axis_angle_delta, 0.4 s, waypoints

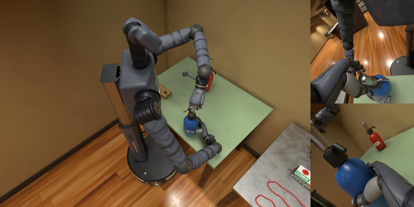R 316 -70 860, -87 47 -17, 46 88 8, 94, tips 16 -5 124, 21 108 123, 4 100 126, -13 99 122, -27 97 106. L 318 -70 1062, 0 0 -100, 46 89 0, 39, tips 15 -20 124, 24 -74 125, 6 -74 125, -10 -39 65, -21 -39 58. Base. Camera 140 -681 1933, -4 61 -79, 99 -5 -9

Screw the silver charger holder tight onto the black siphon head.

right position: 0.0 0.0 0.0; rotation: -0.83 -0.55 0.03 0.2; gripper: 7.9; thumb: -0.1 2.8 0.1; index: 0.0 -0.9 0.3; middle: 0.0 -1.3 0.1; ring: 0.0 -0.7 0.0; little: 0.0 0.1 0.0
left position: -0.2 0.1 0.0; rotation: -0.01 0.01 1.00 30.6; gripper: 3.0; thumb: 0.0 -0.5 0.0; index: 0.0 0.5 0.0; middle: 0.1 0.5 0.0; ring: 0.0 -0.1 0.1; little: 0.0 0.0 0.0
base: 0.0 0.0 0.0
